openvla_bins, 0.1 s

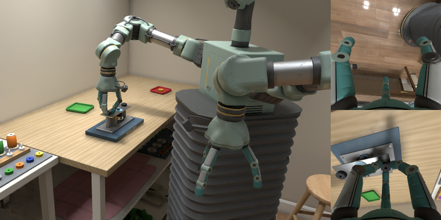R -234 2 1226, -7 93 35, -92 8 -39, 20, tips 0 -18 148, 15 9 148, -16 9 148. L 129 154 694, -6 93 35, -29 -36 89, 142, tips 0 82 147, 71 -41 147, -71 -41 147. Base. Camera 555, 6 -93 -35

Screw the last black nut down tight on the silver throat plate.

128 128 128 128 128 128 10 128 131 126 123 125 125 134 125 125 128 128 128 128 128 128 255 128 128 128 128 128 128 128 128 128 128 128 128
